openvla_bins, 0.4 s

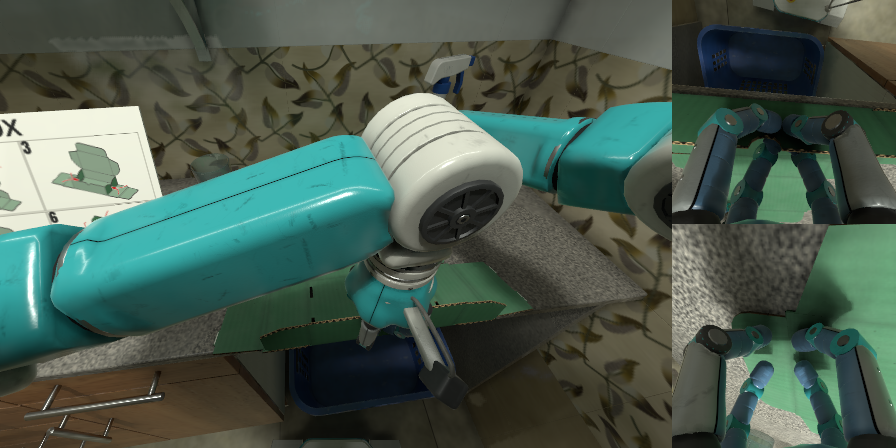R 80 -47 563, -25 45 86, -65 58 -49, 30, tips 0 -22 123, 17 0 121, 0 21 123, -21 0 123. L 51 115 303, -1 68 74, -53 62 -57, 0, tips 0 8 120, 12 0 120, 0 -5 122, -6 0 122. Base. Head 0 45. Camera 383, 0 -71 -71

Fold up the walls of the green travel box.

128 128 128 128 128 128 60 128 128 128 131 128 129 128 128 128 128 128 128 124 81 124 138 127 130 0 128 129 129 128 128 130 128 128 126 129 128 126 128 128 128 128 128
